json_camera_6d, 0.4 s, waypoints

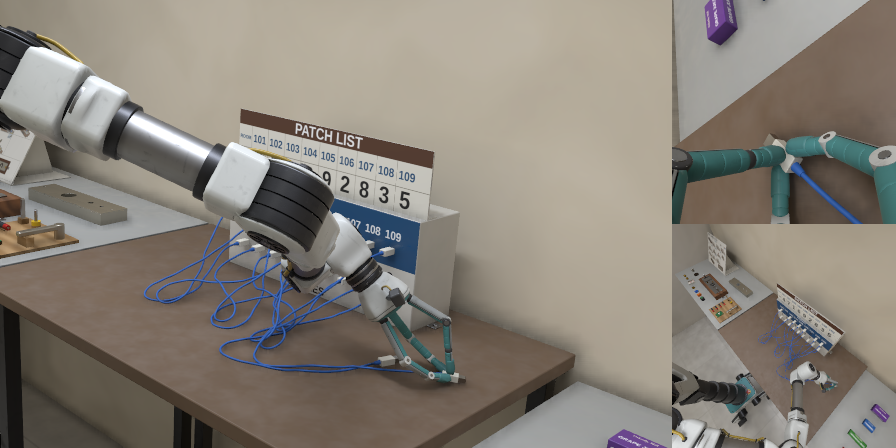R 187 250 1463, 64 76 10, -75 59 30, 6, tips 0 -5 196, 11 2 198, -11 3 198. Base. Camera 646, 7 -96 -28
{"arm": {"position": [0.187, 0.250, 1.463], "rotation": [-0.168, 0.263, -0.950, -0.747, 0.594, 0.297], "gripper": 0.006, "thumb": [0.000, -0.005, 0.196], "index": [0.011, 0.002, 0.198], "middle": [-0.011, 0.003, 0.198]}, "base": [0.000, 0.000, 0.000]}

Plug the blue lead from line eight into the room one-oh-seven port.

{"arm": {"position": [0.188, 0.197, 1.452], "rotation": [-0.077, 0.275, -0.958, -0.748, 0.620, 0.239], "gripper": 0.004, "thumb": [0.000, 0.001, 0.193], "index": [-0.011, -0.005, 0.189], "middle": [0.012, -0.004, 0.189]}, "base": [-0.001, 0.000, 0.000]}
